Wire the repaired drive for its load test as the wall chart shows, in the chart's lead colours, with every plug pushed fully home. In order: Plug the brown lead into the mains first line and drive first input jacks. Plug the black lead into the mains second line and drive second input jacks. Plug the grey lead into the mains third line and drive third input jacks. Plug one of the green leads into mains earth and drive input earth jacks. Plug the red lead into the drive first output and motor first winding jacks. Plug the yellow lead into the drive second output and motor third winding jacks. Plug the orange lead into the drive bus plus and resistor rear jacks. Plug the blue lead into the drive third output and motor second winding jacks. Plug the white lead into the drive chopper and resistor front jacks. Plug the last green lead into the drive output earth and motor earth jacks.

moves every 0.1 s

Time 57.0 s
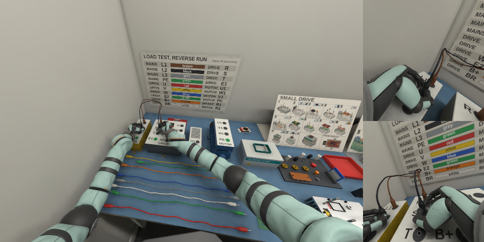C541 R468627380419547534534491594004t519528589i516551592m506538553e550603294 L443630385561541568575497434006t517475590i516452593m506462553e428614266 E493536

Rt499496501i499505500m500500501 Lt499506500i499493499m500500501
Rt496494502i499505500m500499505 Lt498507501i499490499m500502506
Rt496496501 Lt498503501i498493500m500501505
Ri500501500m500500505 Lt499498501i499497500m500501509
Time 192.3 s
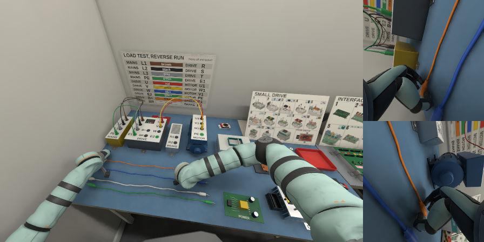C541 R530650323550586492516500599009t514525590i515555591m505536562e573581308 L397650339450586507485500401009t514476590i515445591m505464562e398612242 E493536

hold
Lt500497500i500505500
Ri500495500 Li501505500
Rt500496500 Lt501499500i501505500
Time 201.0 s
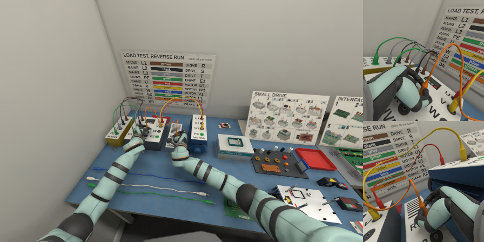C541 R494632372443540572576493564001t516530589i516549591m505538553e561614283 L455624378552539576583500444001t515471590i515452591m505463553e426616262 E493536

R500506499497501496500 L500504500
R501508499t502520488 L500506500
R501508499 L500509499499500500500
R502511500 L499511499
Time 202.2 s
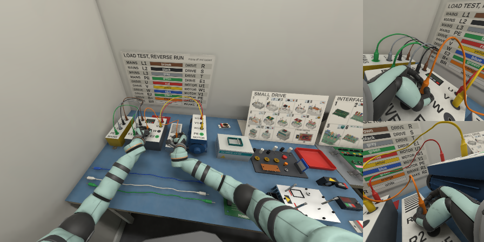C541 R494636373446545571577492564002t520530589i516550592m505538553e558614283 L454627378551542575583500444002t519471589i516451592m505463553e427616263 E493536

R500497499500500500500t500498499i500501499 Lt500502500i500499500
Rt500498500i500502499 Lt500502500i500498499
Rt500496500i500504499 Lt499503501i499496499
Lt499504501
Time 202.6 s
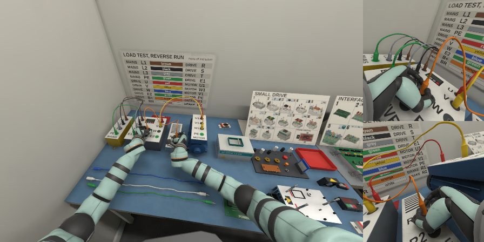C541 R494636372446545571577492564005t520527589i516552591m505538553e559614282 L454627377551542575583499444005t519474589i516449592m505463553e427616262 E493536

Rt500499500 Lt499502500
Rt497499501i499502501m500499504 Lt498500500i500497500m500501504
Rt496499501m500498506 Lt497500500i500498500m500501506
Rt496498501m500498506 Lt497500501m500501507
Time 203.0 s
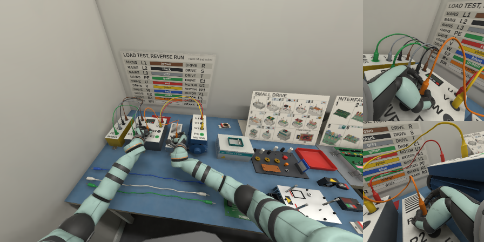C541 R494636372446545571577492564009t518525589i515555592m505537556e559614282 L454627377551541575583499444009t517476590i515445591m505464556e427616262 E493536

Rt497498501m500499506 Lm500500505
Rt498499501m500500504 Lm500500504
hold
R501497497 L500498496t499500500e497499500
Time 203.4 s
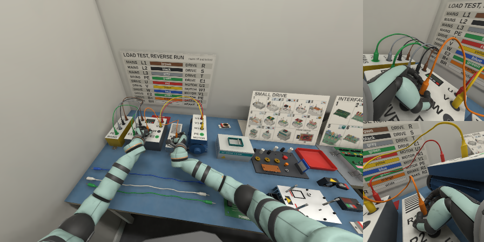C541 R494636372446545571577492564010t515524590i515555592m505536561e559614282 L454627377551541575583499444010t515476590i515445591m505464561e427616262 E493536

R503491487500501498500t499500500m500500501 L497493484498498502500e494504491
R505485475499502494500e508507489 L493487471495496504500e495509482
R503480465498502489500e505509486 L494484461491496507500e497510480
R502478459497502486500e500511482 L496483457486498509500e499507483
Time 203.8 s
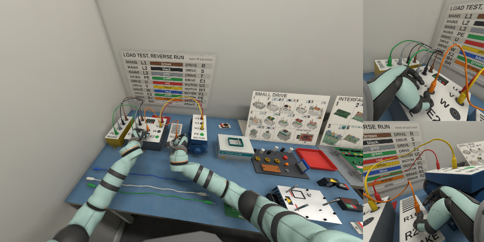C541 R496630362451551571577486562010t514523590i515555592m505536562e561617277 L452623366545550574585500448010t514476590i515445591m505464562e425620255 E493536

R509480458496500486500e505512479 L492483459481505509500e493502491
R518483459497499486500e513511477 L488484465478512507500e486496499
R523485460497498487500e518510477 L486485469478516506500e483493505
R525486461497498489500e520508478 L486484471478518506500
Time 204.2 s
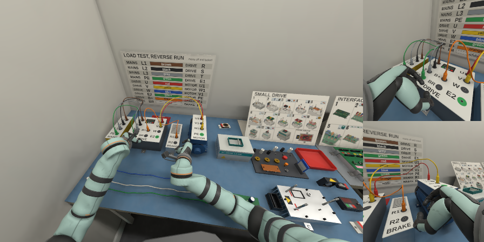C541 R503623344462563568572474565010t514523590i515555592m505536562e567623268 L447618350547574548577492437010t514476590i515445591m505464562e420619253 E493536

R526487462497498489500e520507478 L484485472479519506500
R526488463497497488500e520505479 L483486474480519506500
R525490464495496486500e518504480 L480489476481519508500
R524492466493496485500e513503481 L477491478483520510500
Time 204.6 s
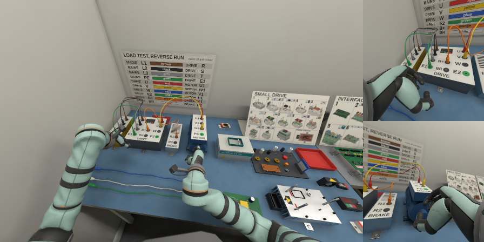C541 R514618328471573562563466570010t514523590i515555592m505536562e575625258 L439613337547588511559478422010t514476590i515445591m505464562e413614258 E493536

R522494469490495483500e508503483 L474495481486521512500
R519497472488495480500e501503486 L470499483489522514500
R515501477486494478500 L468503487494521516500
R511504482485494478500 L468507491498520516500
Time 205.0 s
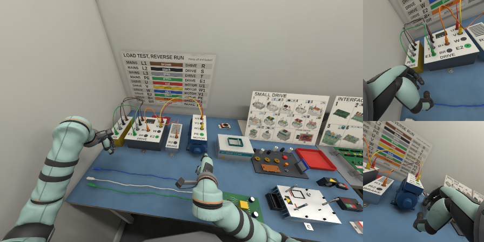C541 R523618316490588546546463581010t514523590i515555592m505536562e577626252 L426613330526595484537475410010t514476590i515445591m505464562e403608258 E493536

R508507486484494478500 L468511495501519516500
R506509491484495478500 L468513498504518517500
R503511494484495478500 L470515499506517517500
R502513495483494479500e478502501 L470517499506517517500
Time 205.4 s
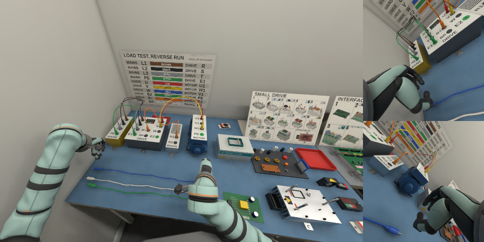C541 R526622311514595527529470591010t514523590i515555592m505536562e567628249 L413619329501599484518484403010t514476590i515445591m505464562e399609250 E493536

R502516496483494480500e482501502 L470520499506517518500
R502519497484494480500e486500501 L472523498507516520500
R502524499485494483500e492499502 L477528497507514521500
R502526501486494487500e498499504 L484531495506511520500
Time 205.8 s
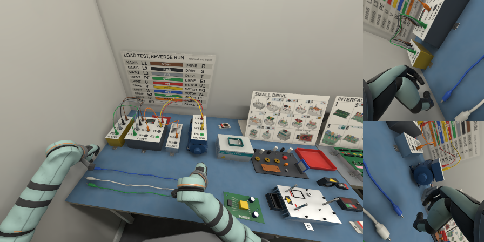C541 R528632309545589504512490599010t514523590i515555592m505536562e562628250 L397631328467594499494497400010t514476590i515445591m505464562e394610238 E493536

R502524502490496493500e503499505 L492527495505506517500
R502519503494498498500e506499505 L499520496504502512500
R501510502 L502511497502500506500
hold
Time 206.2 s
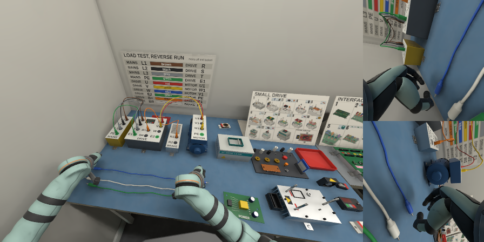C541 R529640310551586496508500600010t514523590i515555592m505536562e563628251 L395641327450586506489500401010t514476590i515445591m505464562e395612232 E493536

hold
hold
R501504499 L501504499
R501511499 L501510498500499500500
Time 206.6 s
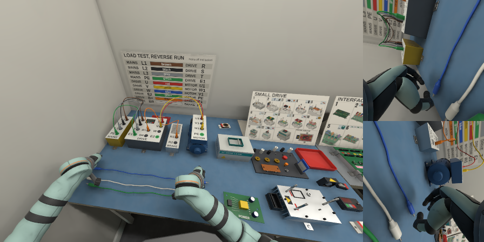C541 R528642310551586496508500600010t514523590i515555592m505536562e564628252 L395643327450586505489500401010t514476590i515445591m505464562e395613231 E493536

R500515500 L502515497
R500516500 L502517496500499500500
R500514499 L501515497
R501510499 L501510499
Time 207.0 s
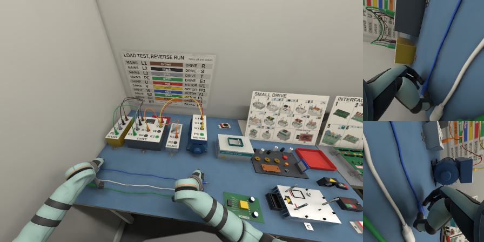C541 R528648310551586496508500600010t514523590i515555592m505536562e567628252 L395649326450586505491500400010t514476590i515445591m505464562e397614230 E493536

R501506499 L501505499
R500503500 L501504499
R500503500 Lt501501501i500500501
hold
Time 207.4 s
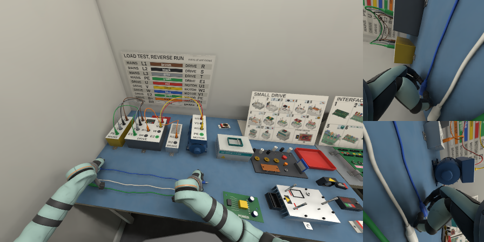C541 R528650311551586497508499600010t514524590i514556591m505536562e567628254 L394650327450586505491501400009t514476590i515445591m505464562e397614231 E493536

hold
Rt501505501i501496501 Lt501496501i500504501
hold
hold
Rt501502500i501495500 Li500504500
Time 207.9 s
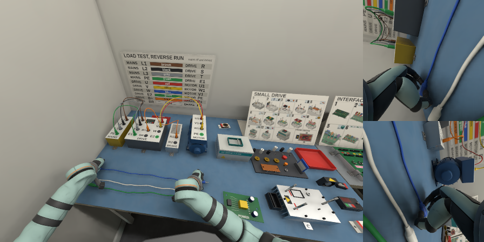C541 R528650311551586497508499600005t514527591i515554592m505536562e567628253 L394650327450586505491501400006t514473590i515446591m505464562e397614231 E493536

Li500504500
Rt501499500i501495500 Lt501500501
Rt501496500 Lt501504500i500504501
Ri500496500 Li500504501
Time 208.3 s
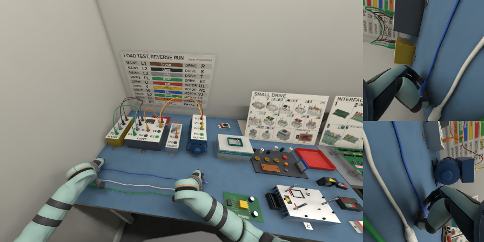C541 R528650311551586497508499600005t514527590i515552591m505536562e567627253 L395650327450586505491501400005t513474590i515448591m505464562e397614230 E493536

Ri500496501
Ri500496501 Li501504501
hold
Ri500496501 Li500504501
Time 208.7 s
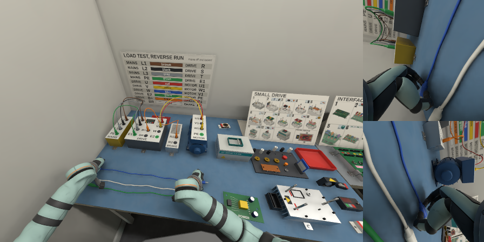C541 R528650311551586497508499600006t514525590i515550591m505536562e567627253 L395650327450586505491501400007t514476590i515449591m505464562e397614230 E493536

Ri500495501 Li500504501
Li500504501
Li500504501
Rt500503499i500497499 Li500505501
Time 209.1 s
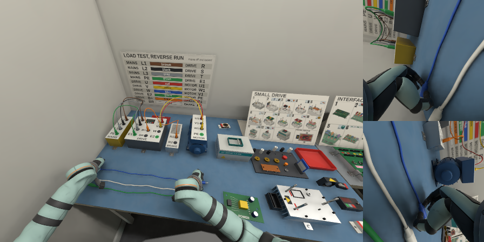C541 R528650311551586497508499600006t515524590i515548591m505536562e567627253 L395650327450586505491501400007t514476590i515450591m505464562e397614230 E493536

Rt501510496i502491495m500500498
Rt502517492i503486490m500500497
Rt502518491i503485490 Li500505500
Ri503484490m500500497 Li501505500
